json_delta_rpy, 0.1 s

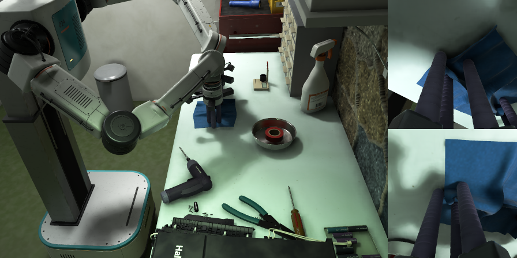R 611 -58 13, 0 0 -100, -86 52 0, 26. L 613 89 13, 0 -1 -100, 86 -51 0, 32. Camera 690 -1130 808, -12 79 -61, 99 9 -7

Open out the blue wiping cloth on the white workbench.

{"right": {"position": {"x": 0.4, "y": 0.0, "z": 3.4}, "rotation": {"roll": 0.0, "pitch": -0.7, "yaw": 0.0}, "grip": 0.14}, "left": {"position": {"x": 0.1, "y": -0.1, "z": 3.4}, "rotation": {"roll": 0.1, "pitch": -0.5, "yaw": -0.1}, "grip": 0.21}}
